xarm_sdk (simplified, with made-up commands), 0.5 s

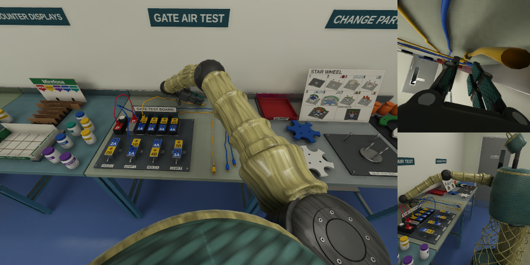R 892 -501 46, -41 -81 -42, 89 -46 0, 28. Base. Head -30 46. Camera 120 -41 669, 60 -35 -72, -50 -87 0
arm.set_servo_cartesian([892.3, -500.8, 45.7, 179.4, 64.9, 62.2])
arm.set_gripper_position(211)
base.move(0.0, 0.0, 0.0)
head.move(-30.1, 46.3)

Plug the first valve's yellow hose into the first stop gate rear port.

arm.set_servo_cartesian([892.1, -500.7, 33.3, 179.3, 64.5, 62.9])
head.move(-29.9, 46.2)
